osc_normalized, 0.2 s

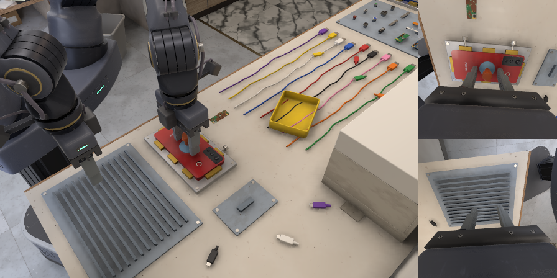R 381 -218 903, 0 0 -100, -89 47 0, 46. L 490 -53 841, 0 0 -100, 88 -47 0, 46. Camera 738 -456 1372, -29 60 -75, 92 39 -5

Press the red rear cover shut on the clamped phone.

[0.000, 0.000, 0.000, 0.000, 0.000, 0.000, 0.16, 0.001, 0.001, -0.037, 0.000, 0.000, 0.000, 0.17]
